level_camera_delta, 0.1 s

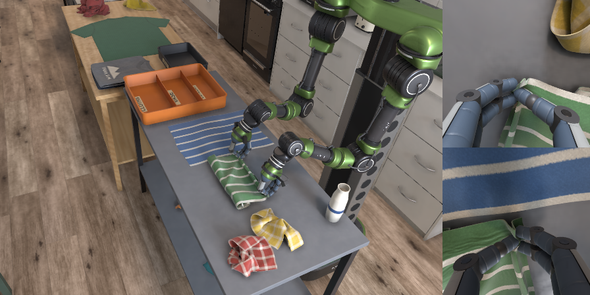R 136 1060 1179, 0 100 0, 94 0 34, 0, tips 0 -5 142, 12 7 145, -12 7 145. L 241 1059 963, 0 100 0, -85 0 -52, 0, tips 0 6 142, 12 -7 145, -12 -5 144. Base. Camera 1083, 4 65 76, 100 -5 0

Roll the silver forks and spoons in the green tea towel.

R504499502500500500514t500488504i500509502m500509502 L503499501t500504502i500497501m500496501 B500500500
